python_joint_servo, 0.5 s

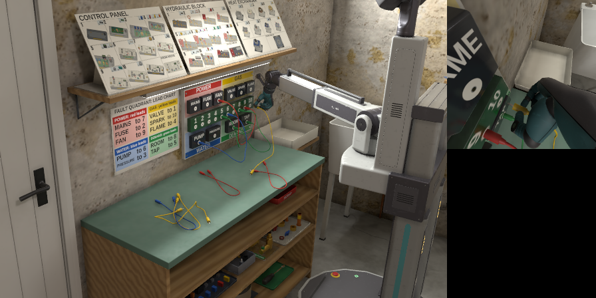R joints 27 93 252 -1 -70 84, 805 -350 219, 49 40 -77, -8 -86 -50, 0, tips 19 35 105, 19 58 104, 7 33 76, -8 29 69, -18 31 62. Torso joints 688. Base. Camera -425 2015 1027, 48 -79 -37, -85 -53 2
arm.servo_j([0.468, 1.620, 0.252, -0.022, -1.213, 1.461])
arm.gripper.move(0.000)
arm.move_thumb(0.019, 0.035, 0.105)
arm.move_index(0.019, 0.058, 0.104)
arm.move_middle(0.007, 0.033, 0.076)
arm.move_ring(-0.008, 0.029, 0.069)
arm.move_little(-0.018, 0.031, 0.062)
torso.move(0.688)
base.move(0.000, 0.000, 0.000)

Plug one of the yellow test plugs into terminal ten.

arm.servo_j([0.467, 1.621, 0.251, -0.022, -1.214, 1.463])
arm.move_thumb(0.018, 0.036, 0.104)
arm.move_index(0.020, 0.054, 0.102)
arm.move_middle(0.006, 0.033, 0.078)
arm.move_ring(-0.008, 0.029, 0.068)
arm.move_little(-0.017, 0.031, 0.064)
